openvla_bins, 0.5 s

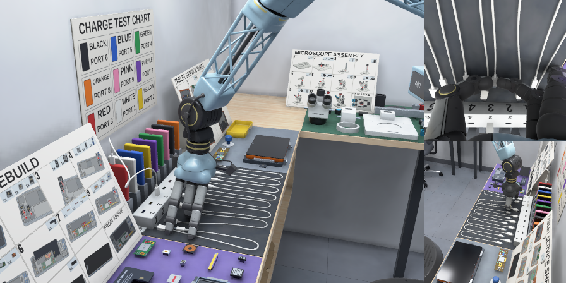R -49 187 1094, -7 94 34, -26 31 -91, 5, tips 0 -16 157, 30 114 166, 0 12 160, -30 107 170. Base. Camera 574, 1 -93 -36

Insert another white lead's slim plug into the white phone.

128 117 124 128 128 128 0 128 129 128 128 123 131 128 127 127 128 126 129 128 128 128
